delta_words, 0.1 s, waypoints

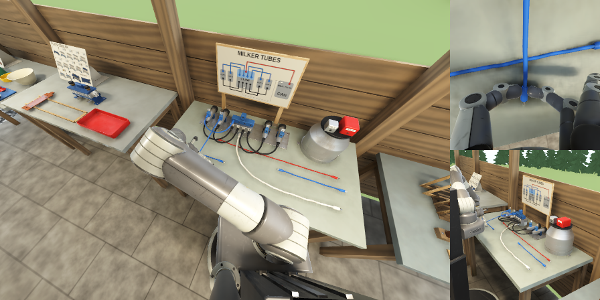R -195 854 499, 18 97 14, 81 -7 -58, 7, tips 0 -17 157, 30 120 161, 0 14 159, -30 122 159. Base. Head 2 56. Camera 863, 0 83 56, 100 0 0

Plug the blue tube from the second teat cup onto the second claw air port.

R right 1 up 39 away 1 ccw 1 close 7t500517490i500483511m500473482r500482512 B500500499 E501496
